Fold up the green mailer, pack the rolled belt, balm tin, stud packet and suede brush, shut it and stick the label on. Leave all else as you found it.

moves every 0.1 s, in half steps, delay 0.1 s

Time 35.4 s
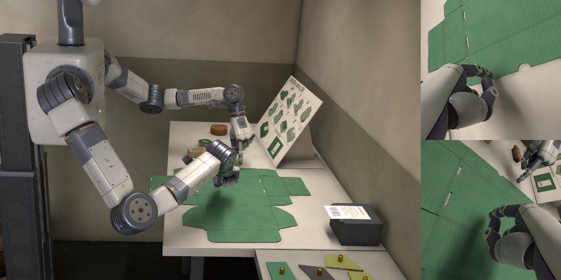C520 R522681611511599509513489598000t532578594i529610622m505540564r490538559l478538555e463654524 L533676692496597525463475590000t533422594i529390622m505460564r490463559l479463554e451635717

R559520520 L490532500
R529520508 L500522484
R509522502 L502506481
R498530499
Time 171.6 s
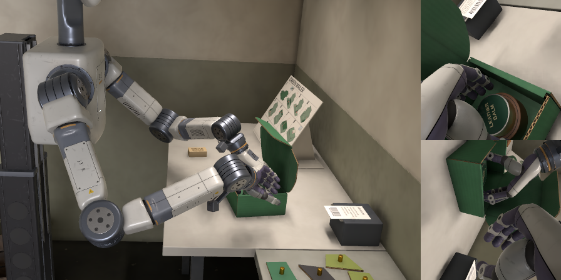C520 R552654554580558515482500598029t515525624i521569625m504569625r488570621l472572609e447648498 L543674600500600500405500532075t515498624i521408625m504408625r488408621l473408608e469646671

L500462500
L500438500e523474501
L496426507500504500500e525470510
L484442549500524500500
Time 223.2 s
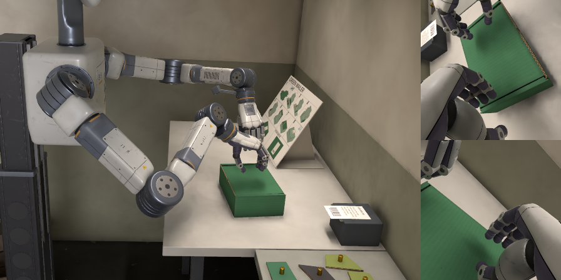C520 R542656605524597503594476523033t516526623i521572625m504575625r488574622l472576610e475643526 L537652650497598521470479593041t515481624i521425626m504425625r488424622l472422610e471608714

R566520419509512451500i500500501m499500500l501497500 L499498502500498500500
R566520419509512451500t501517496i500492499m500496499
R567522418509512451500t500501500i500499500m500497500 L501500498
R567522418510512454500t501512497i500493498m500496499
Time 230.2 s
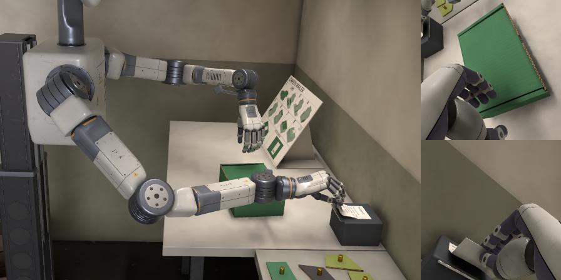C520 R598656564579561504560420504000t516538624i521551626m504552625r488546621l472549609e472645522 L536652648492597521467477592041t515481624i521425626m504425625r488424622l472422610e473608712

R520462501
R517460501
R514456501
R499448507m501498498
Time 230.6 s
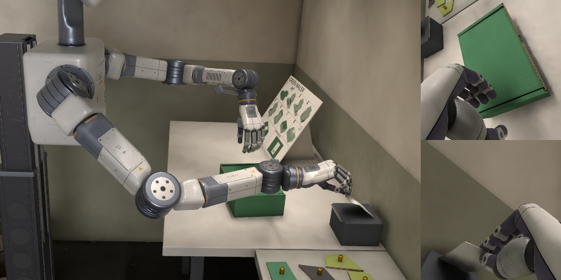C520 R602648564579561504560420503000t515538624i521549625m504552625r488546621l472549609e476640522 L537652648492597521467477592041t515481624i521425626m504425625r488424622l472422610e473608712

R480448515
R453464532500498497500e488496470
R432484548500496497500
R422498558500494497500
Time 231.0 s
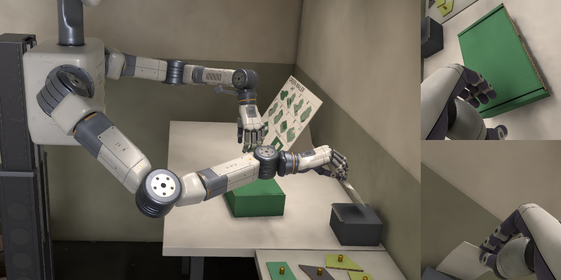C520 R597639568580560505559420504000t515538624i521549625m505552624r487546621l472549609e476637518 L537652648492597521467478592041t515481624i521425626m504425625r488424622l472422610e473608712

R421500559503494497500
R425500557501496496500
R423502559500496497500
R421500559500496497500e477524502
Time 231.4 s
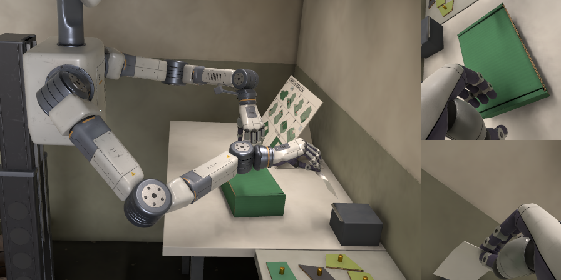C520 R581639580581558508557418505000t515538624i521549625m505552624r487546621l472549609e470643516 L536652648492597521467478592041t515481624i521425626m504425625r488424622l472422610e473608712

R421500559500496497500e478522505
R423500556501496496500e480524509
R423502559501494498500
R422500560501494498500
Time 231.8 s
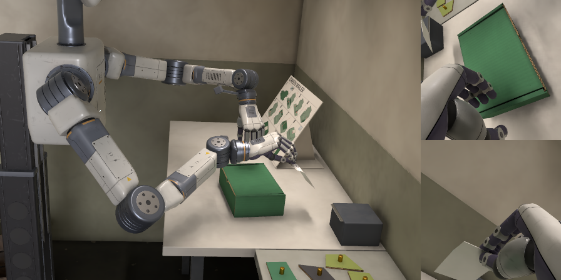C520 R565639592582556510555417507000t515538624i521549625m505552624r487546621l472549609e466648517 L536652648492597521467478592041t515481624i521425626m504425625r488424622l472422610e473607712

R422498560500496497500
R422500558501496496500
R425500557501496496500e481524526
R437512549500496497500
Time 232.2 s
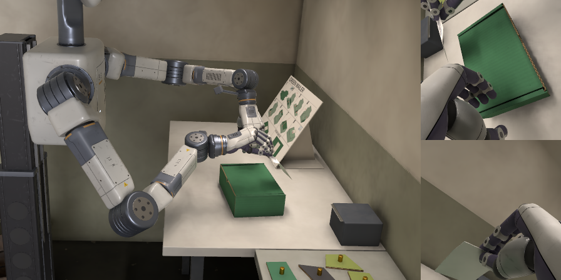C520 R549639604583554513553416508000t515538624i521549625m505552624r487546621l472549609e461654522 L536652648492597521467478592041t515481624i521425626m504425625r488424622l472422610e473608712

R452520536
R474518520
hold
hold
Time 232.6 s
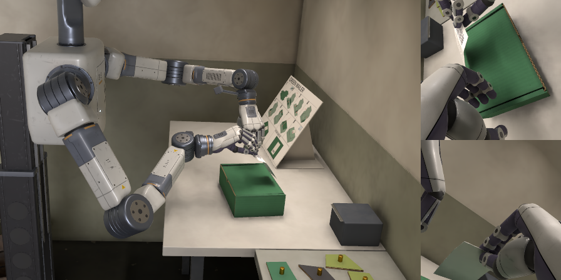C520 R541641610583553514553415509000t515538624i521549625m505552624r487546621l472549609e457658525 L536652648492597521467478592041t515481624i521425626m504425625r488424622l472422610e473608712

hold
R500500500
R500502500
R496512502
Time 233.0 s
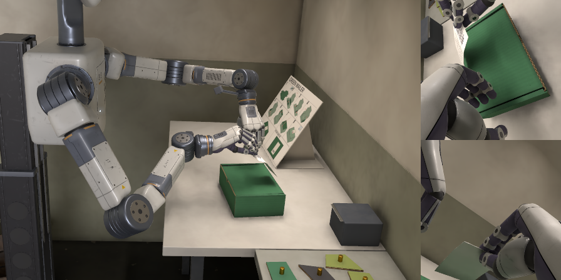C520 R541642610583553514553415509000t515538624i521549625m505552624r487546621l472549609e457658525 L536652648492597521467478592041t515481624i521425626m504425625r488424622l472422610e473608712

R493522502
R493526502
R496524502
R494522501
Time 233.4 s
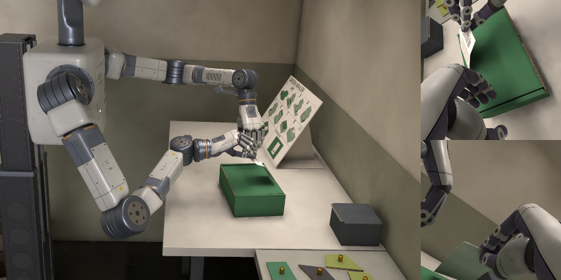C520 R540645610583553514553415509000t515538624i521549625m505552624r487546621l472549609e455659526 L536652648492597521467478592041t515481624i521425626m504425625r488424622l472422610e473608712

R491522498
R485522496
R480524496t501505498
R477524497e485504487
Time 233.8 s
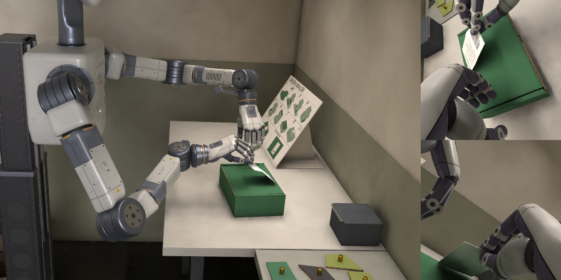C520 R538650610583553514553415509000t515538624i521549625m505552624r487546621l472549609e453660525 L536652648492597521467478592041t515481624i521425626m504425625r488424622l472422610e473608712

R477528497 L502500494
R481528495 L516506464
R483532496 L531514430e538500444
R487532497 L539516408e550498422
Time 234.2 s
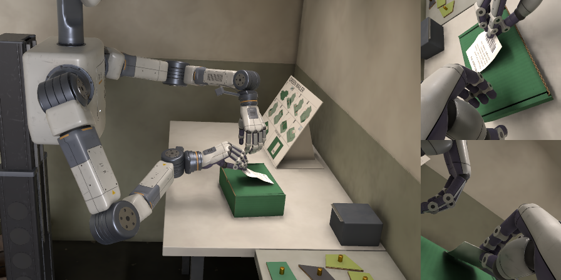C520 R533655609583553514552415509000t515538624i521549625m505552624r487546621l472549609e449661523 L538653644492597521467478592041t515481624i521425626m504425625r488424622l472422610e474608710

R488532496 L539516405
R488532498 L538518407
R490532500 L536520415
R494520501 L527530439
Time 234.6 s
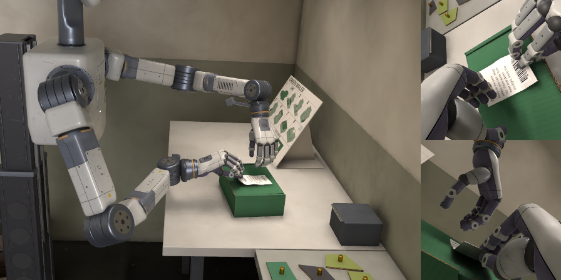C520 R531662609583553514553415509000t515538624i521549625m505552624r487546621l472549609e446663522 L546656625492597521467477592041t515481624i521425626m504425625r488424622l472422610e483608694

L515542466
R500502500 L506544489
R500502500500498500500 L501532498
L499518502
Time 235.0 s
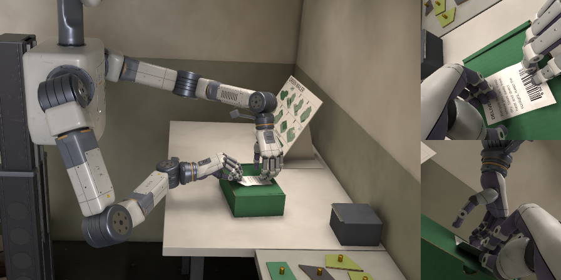C520 R530664609583553514553415509000t515538624i521549625m505551624r487547621l472549609e445663522 L549664618492597521467477592040t515481624i521425625m504425625r488424622l472422610e486611684

R500500500m500500501 L499512502
hold
hold
Li501497500
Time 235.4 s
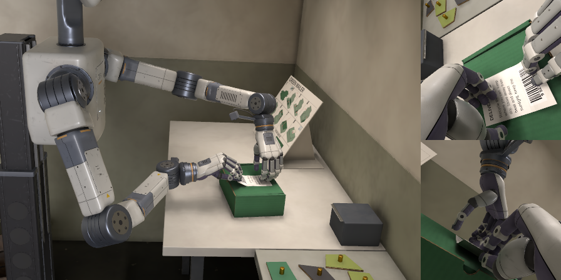C520 R530664609583553515552415509000t516538624i521549625m505551625r487547621l472549609e445663522 L549664618493598520467478592039t515481624i521427625m504427625r488424622l472422610e486612684

Rt501503499i500499500 Lm500498500
Rt501500500i500501500 Li501496501m500497501
Rt500498500i500502501m500502500r500502500l500502500
Rt500495500i500504500m500505500r500505500l500504500 Li501495501
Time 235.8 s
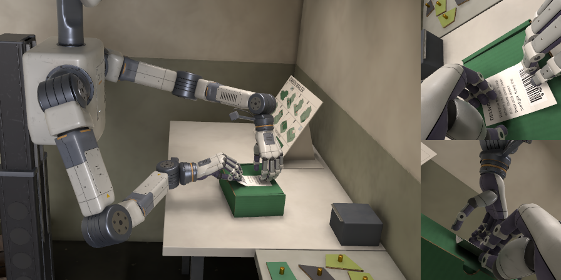C520 R530664609583553515552415509000t516537624i521551626m505551625r487547621l472549609e445663522 L549664618493598520467479592039t515481624i521427625m504426625r488424622l472422610e486612684

Rt500489500i500514500m500512500r499517500l500513500 Lm500497501
Rt500488500m500511500r500516501l500516500
Rt500489500 Lm500497501
Rt499490500 Li500495501
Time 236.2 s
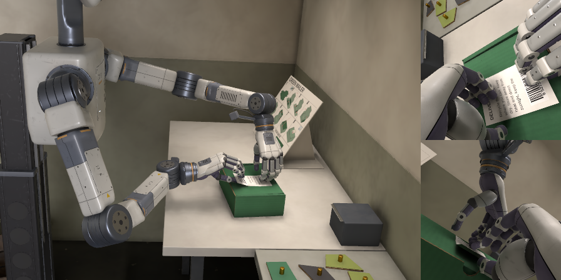C520 R530663609583553515552415509018t516530624i521563626m505562625r487562621l472563609e445663522 L549664618493598520467479592039t515481624i521427625m504426625r488424622l472422610e486612684

Li500494501m500496501
Rt499491501
hold
Rt499490501
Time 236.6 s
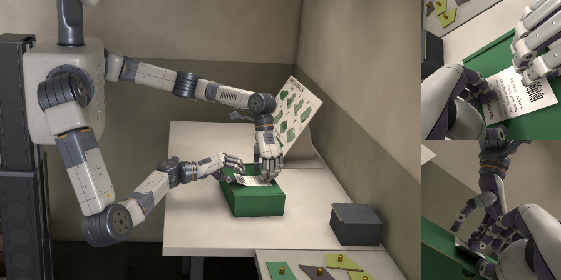C520 R530663609584553515552415509022t515528623i521565626m505564625r487564622l472567609e445663522 L549664618493598520467479592040t515481624i521426625m504425625r488424622l472422610e486612684

Li500494501
hold
R493508496t499490501
R480508496 Li500493501
R467508493
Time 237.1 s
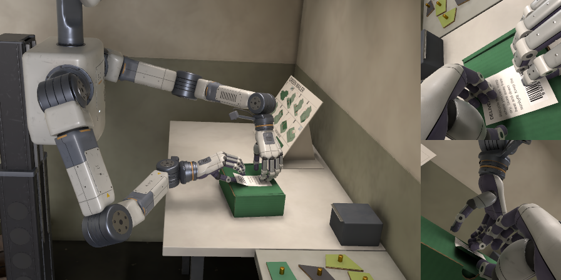C520 R530663609584553515552415509022t515527624i521565626m505564625r487564622l472567609e445663522 L549664618493598520467479592040t515481624i521426625m504425625r488424622l472422610e486612684

R455506492 Li500493501
R454496478t499489501e476498473 Li500493501
R451482462e473490454 Lm500498501
R458464437e474478434
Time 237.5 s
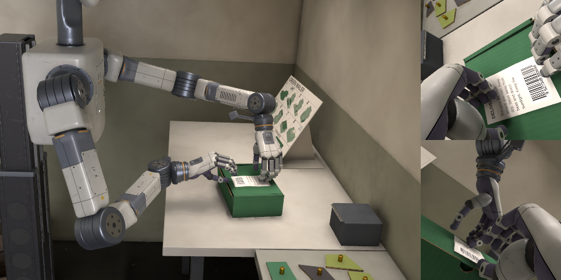C520 R523662607584553515552415509022t515527624i521565626m505564625r487564622l472567609e440664519 L549664618493598520467479592041t515481624i522425626m504424625r488424622l472422610e486612684

R476456416e477462417 Lm499499501
R503456399t500508500e486446406 L502508504i499494500
R518460393t501512500e490434402 L503500505
R523460392e488426405 L486494501i499495500m500501500
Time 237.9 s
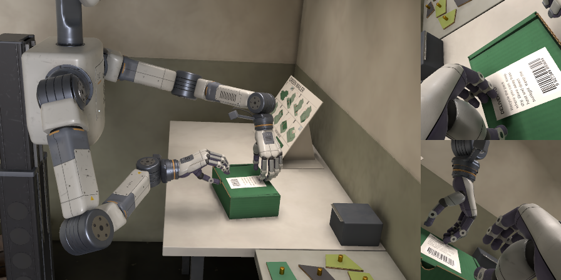C520 R517654591583553515552415510031t514518625i521565626m505564625r487564622l472567609e436657503 L549664618493598520467479592042t515481624i521424626m504423626r488424622l472422610e486612684

R523458390e485416408 L453494495m500501500
R516466415e486430429 L441502490i500502500m500502499
R505482455e492462465 L460516496i500505499
Re498490493 L488520498
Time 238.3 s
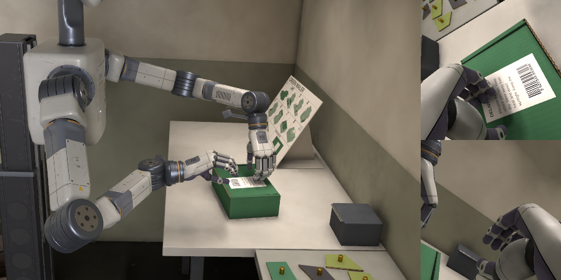C520 R522647571583553515552415510021t515529625i521565626m505564625r487564622l472567609e433641485 L542663617493597521467478592044t515481624i521420626m504424626r488424622l472422610e484612689

R502502501500502500500 Li500503500
L502506504
R502502501 L501496506i500501501m501499500
L483490502
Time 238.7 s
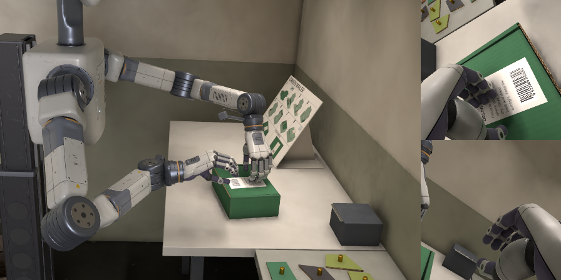C520 R521646569583553515552415509020t515529625i521565626m505564625r487564622l472567609e433640484 L540664616493598520467479592041t515481624i521425625m504425625r488424622l472422610e483613689

L451486494e491494526
L441492490e489496530
L463506495
L488516498
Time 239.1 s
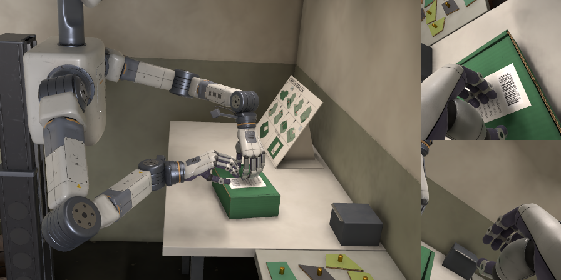C520 R522646569583553515552415509020t515529625i521565626m505564625r487564622l472567609e433640484 L533662616493597521467478592041t515481624i521425626m505425625r488424622l472422610e482612693

L503522500
L503518500
Li500498500
L499506504m499499501
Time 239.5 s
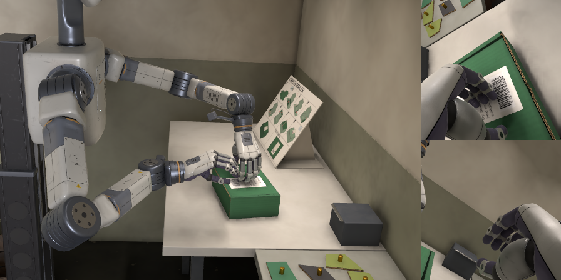C520 R522646569583553515552415509020t515529625i521565626m505564625r487564622l472567609e433640484 L532665615493598521467478592039t515481624i521428625m505426625r488424622l472422610e482614694

L500496503i500496500
L501476506
L498450509
L490438531i500501500
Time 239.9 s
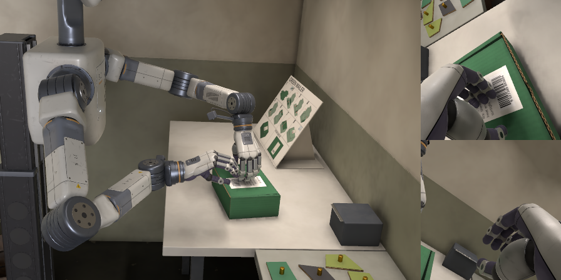C520 R522646569583553515553415509020t515529625i521565626m505564625r487564622l472567609e433640484 L532663615492597521467478592041t515481624i521424625m504425626r488424622l472422610e482613694

L478448562
L472462588
L469466598e456476583
L467468600
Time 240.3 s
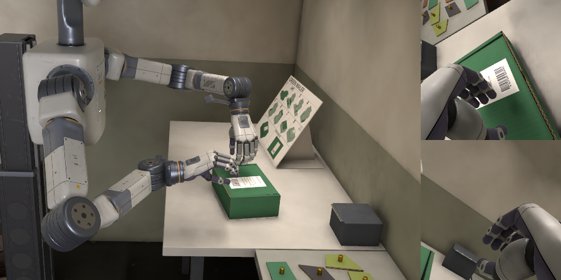C520 R522646569583553515552415509020t515529625i521565626m505564625r487564622l472567609e433640484 L528653626493597521467478592041t515481624i521425625m504425626r488424622l472422610e478609704

L469468598
L469468598
L470468597
L475474578
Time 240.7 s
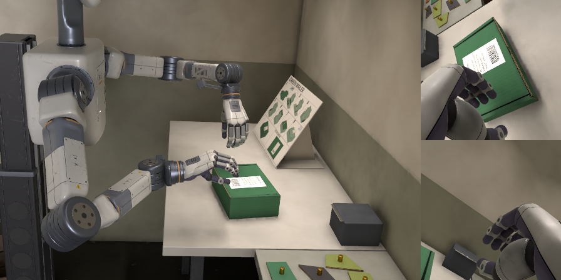C520 R522646569583553515552415509020t515529625i521565626m505564625r487564622l472567609e433640484 L522646646493598521467478592041t515481624i521425625m504425626r488424622l472422610e467605720

L487486541
hold
L501502498
hold
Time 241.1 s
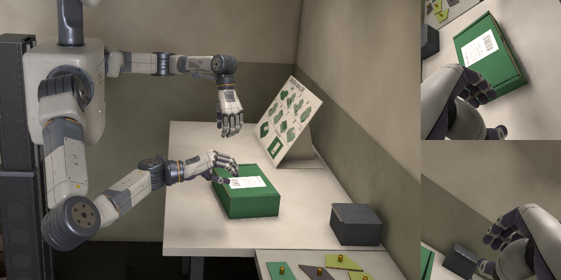C520 R522646569583553515552415509020t515529625i521565626m505564625r487564622l472567609e433641484 L518642656493598521467478592041t515481624i521425625m504425626r488424622l472422610e460603726

R498498499t500494500i500506500m499507501r500507500l500506500 L499498502t500506500i500494500m500494499r500494500l500494500
R498486490t500482500i500517500m500517501r500514500l500517500 L492486509t500518500i500482500m500482499r500483500l500486499
R495472481t500471500i500528500m500529501r500529500l498526498 L486472517t500529499i500471499m500472500r500476501l500478495
R493464474t500467499i499532499m500536499r500533500l500526495 L484464520t500525499i500475499m501476500r500475500l500483494
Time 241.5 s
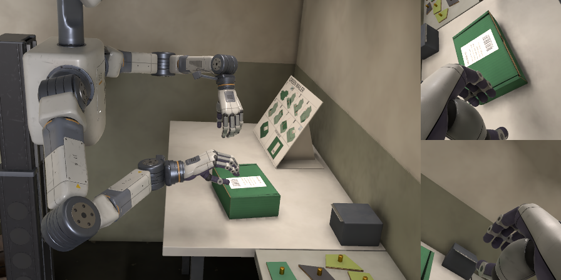C520 R522645569583553515553415509032t515523625i521571626m504570626r487570622l472573610e433640483 L518642657492597521467478592053t515487624i521419625m504418625r488418622l472416610e460603726

R492462472t500475498m500527499r500523500l501518494 L484462520t500516499m501485500l500489495
R493462471t500485498i500512499r500513499l502510496 L482462522l500493496
R495464475i500506499r500507499 L484464520m500498500
R497478485l500503499 L489478514
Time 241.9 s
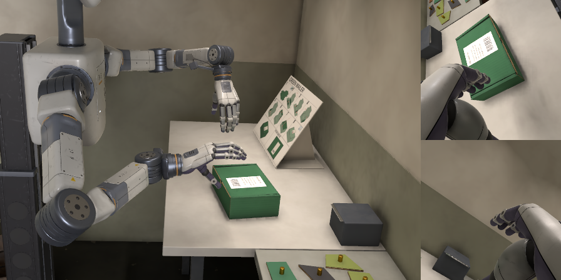C520 R520638563583553515552415509096t515490624i521603625m504606625r487602622l473600604e432632478 L515634661493597521467478592096t515512623i521394624m504394625r488394622l472399604e457600730

Rl499503498
hold
Rl499502499 L503500500l499498499
R500500500
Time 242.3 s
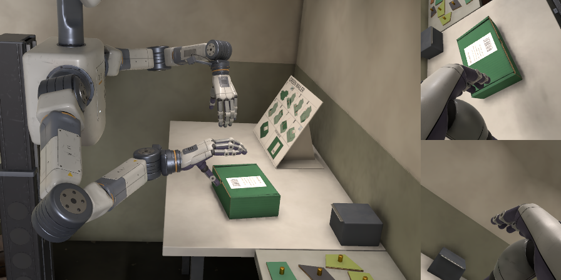C520 R520635561583553515552415509096t515488623i521605625m504606625r487607622l473602603e431629476 L513631663492597521467478592096t515512623i521394624m504394625r488394622l473397603e455599731

hold
hold
hold
hold
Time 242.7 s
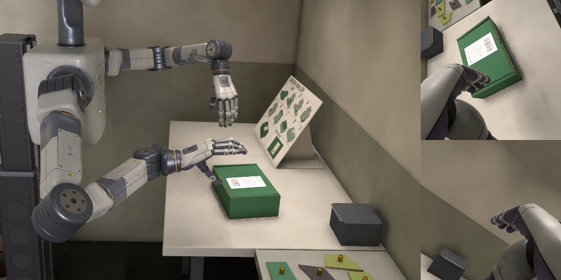C520 R520635561583553515552415509096t515488623i521605625m504606625r487607622l472604602e431629476 L513631663492597521467478592096t515512623i521394624m504394625r488394622l472396602e455599731

hold
hold
hold
hold
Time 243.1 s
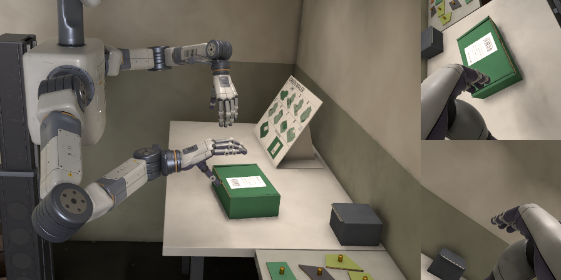C520 R520635561583553515552415509096t515488623i521605625m504606625r487607622l472604602e431629476 L513631663492597521467478592096t515512623i521394624m504394625r488394622l472396602e455599731

hold
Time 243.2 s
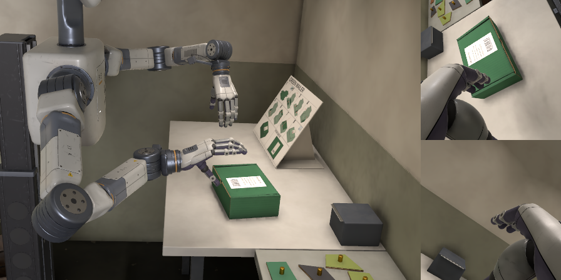C520 R520635561583553515552415509096t515488623i521605625m504606625r487607622l472604602e431629476 L513631663492597521467478592096t515512623i521394624m504394625r488394622l472396602e455599731

hold
hold
hold
hold
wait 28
done
